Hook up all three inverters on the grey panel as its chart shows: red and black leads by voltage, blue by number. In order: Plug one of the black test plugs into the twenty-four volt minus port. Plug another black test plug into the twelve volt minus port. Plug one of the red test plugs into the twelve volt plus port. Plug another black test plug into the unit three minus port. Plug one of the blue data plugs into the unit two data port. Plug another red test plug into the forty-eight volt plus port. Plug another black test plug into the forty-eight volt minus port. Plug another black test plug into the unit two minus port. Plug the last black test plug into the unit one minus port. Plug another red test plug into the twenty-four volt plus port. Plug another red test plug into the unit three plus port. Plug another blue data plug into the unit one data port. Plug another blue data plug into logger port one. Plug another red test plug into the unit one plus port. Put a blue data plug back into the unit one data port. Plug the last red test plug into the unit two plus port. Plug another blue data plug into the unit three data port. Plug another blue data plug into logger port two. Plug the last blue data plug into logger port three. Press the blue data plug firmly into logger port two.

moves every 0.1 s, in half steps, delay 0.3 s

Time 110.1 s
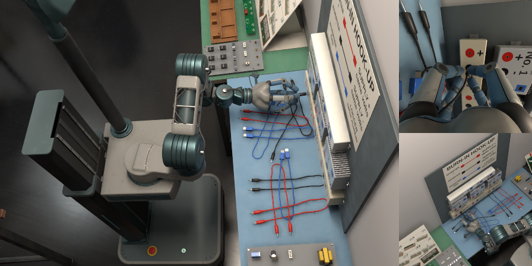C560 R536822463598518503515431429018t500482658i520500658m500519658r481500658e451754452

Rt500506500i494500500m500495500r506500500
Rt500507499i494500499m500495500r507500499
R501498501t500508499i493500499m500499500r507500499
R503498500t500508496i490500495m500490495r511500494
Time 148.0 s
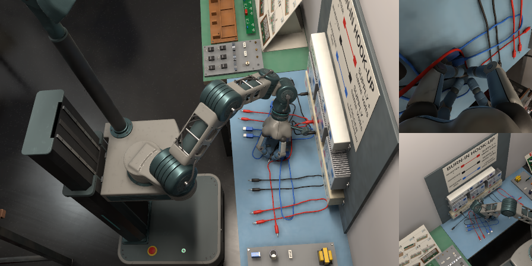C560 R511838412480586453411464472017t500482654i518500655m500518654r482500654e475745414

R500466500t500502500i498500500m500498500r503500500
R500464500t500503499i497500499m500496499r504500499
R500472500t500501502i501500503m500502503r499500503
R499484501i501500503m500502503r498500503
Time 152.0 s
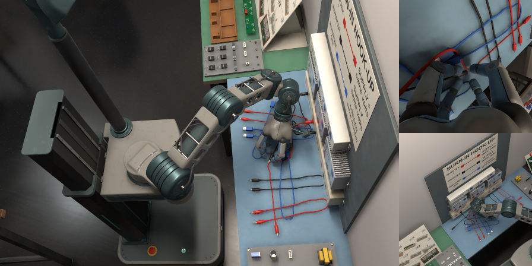C560 R511838411475586456409464482026t500479656i524500657m500525657r478500656e475751413

R499502499t500522485i472500477m500471477r532500475
R499504499t500521486i473500478
Rr532500475
R499504499i474500479m500473478
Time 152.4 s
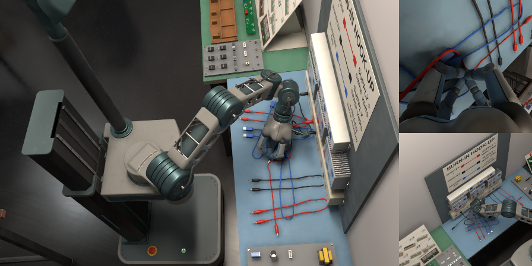C560 R510838411474586456409463482004t500486653i508500650m500510651r487500652e475752413

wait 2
R499502499
R500498497
R500494497
R500488500t500519489i476500482m500475481r529500478
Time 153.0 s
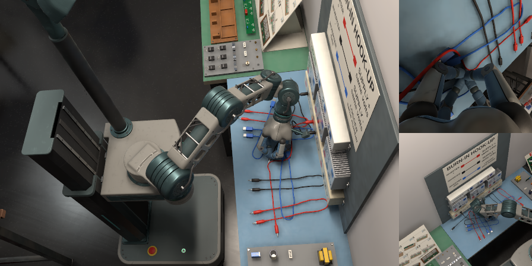C560 R510839411474586456409463482004t500486652i508500650m500509651r487500652e475752413

R499476501t500514492i483500488m500482487r523500484
R500466500t500509496i490500494m500489493r516500491
R500464500t500505498i494500497m500493496r511500494
R500470500
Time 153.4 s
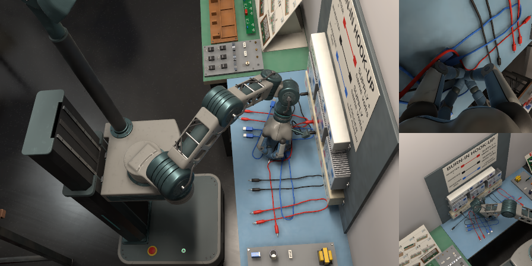C560 R510837411474586456409463482004t500486653i508500650m500509651r487500652e475750413

R500482500t500506497
R500494500
hold
hold
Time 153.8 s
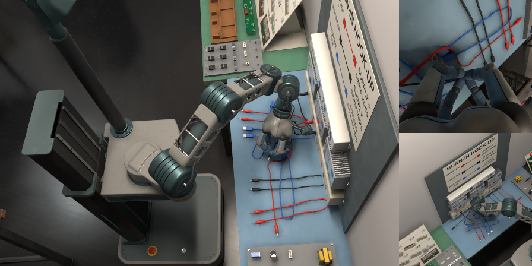C560 R510831411474586456409463482006t500486653i509500651m500511651r486500653e475746413

hold
hold
hold
hold
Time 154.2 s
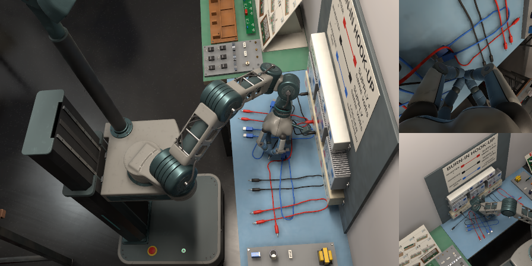C560 R510830411474586456409463482006t500485654i509500651m500511652r487500653e475745414

hold
R497492500504488498500
R496480502511474497500
R490462502520452493500t500508496i491500494m500490494r513500492
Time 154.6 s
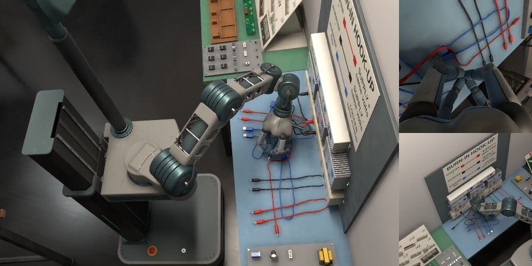C560 R510830411474586456409463482006t500485654i509500651m500511652r487500653e475745414

R489450503522432490500t500511494i487500491m500486491r518500489
R485440505522418488500t500514492i483500488m500482488r522500486e398438431
R486438509516412485500t500517490i479500485m500478484r525500482e394440433
R496438510511410483500t500519488i476500482m500475481r529500478
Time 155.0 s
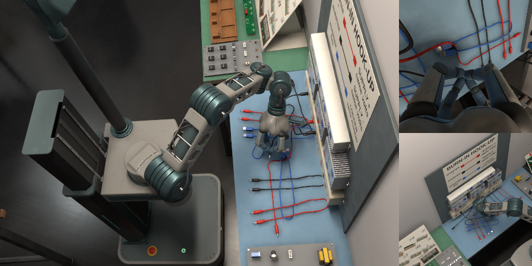C560 R509823412492591460419471450006t500485654i509500651m500511651r487500653e463737405

R509440511502410480500t500522485i473500478m500472477r532500474
R532446513495412476500i474500478
R549452515487414472500
R559456516479416470500
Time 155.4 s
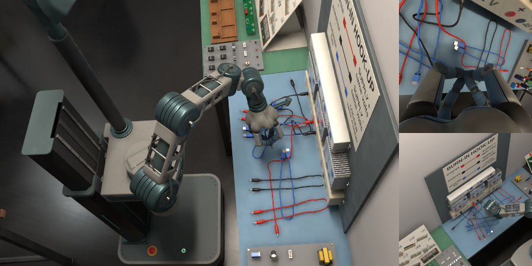C560 R510811414526593473464483408005t500485654i507500650m500510651r487500653e443725392

R563458517473420467500
R564464515469428466500
R564472513469438469500
R561486510473454473500
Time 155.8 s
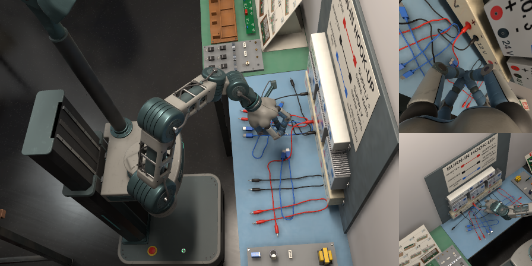C560 R522801418557581486518471406005t500485654i507500650m500510651r487500653e436721386

R556498507481470480500
R543504504488484486500
R530506500493492493500
R514504499497496497500t500520487i477500481m500475480r529500477
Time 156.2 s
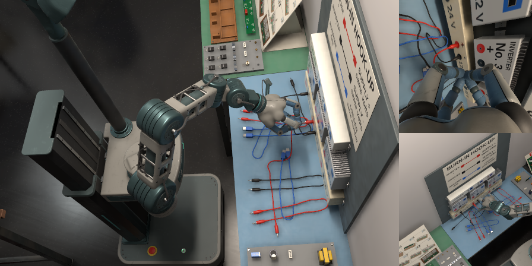C560 R535797420574567495541449424005t500485654i507500650m500510651r487500653e438721386

R506502500t500515491i483500488m500481487r523500484
Rt500510495i490500494m500488493r516500490
Rt500507497i495500497m500493496r511500494
hold
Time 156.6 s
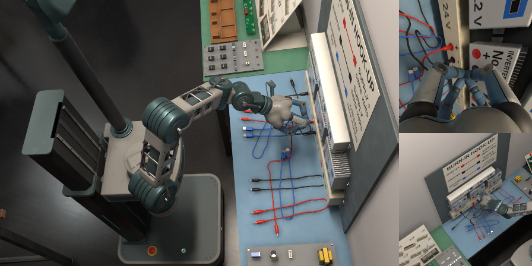C560 R539797421576564496543445428005t500485654i507500650m500510651r487500653e440722387

hold
R507498498502502510500
R514498499504504517500
R517496499502504515500t500508496i491500495m500489494r513500492
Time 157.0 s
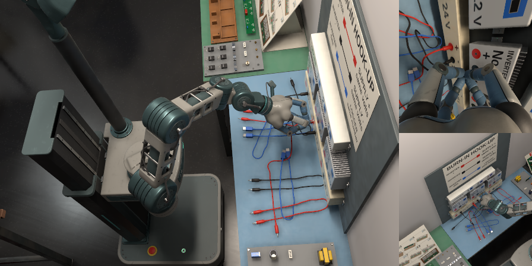C560 R539797420576564496543445428006t500485654i509500651m500511652r487500653e440722387

R513498501500502508500t500507496i493500496m500492495r511500493
R510498501
R508498500500500503500
R507494501501500514500
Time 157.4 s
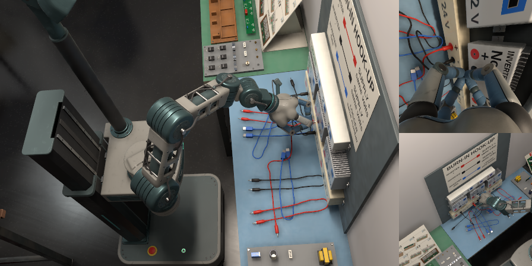C560 R541797420570571496546451426006t500485654i509500651m500511652r487500653e443722387

R507490501503500527500
R508490500503500532500t500508496i491500494m500489494r513500492
R510488498501500531500t500511493i487500491m500485490r518500488
R508486500501500520500t500514492i483500488m500481487r522500485
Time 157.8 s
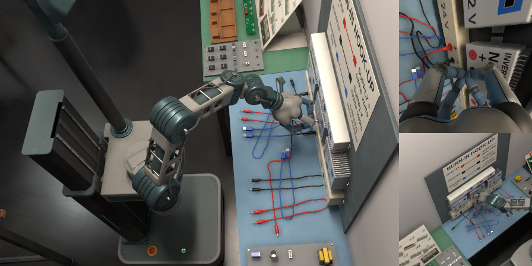C560 R543797420562578496550456426007t500485654i509500651m500511652r487500653e447722387

R506486503t500517490i480500485m500478484r525500482
R504488498t500519488i477500482m500475481r529500478
R506494497t500522485i474500478m500472477r532500474
R506500497
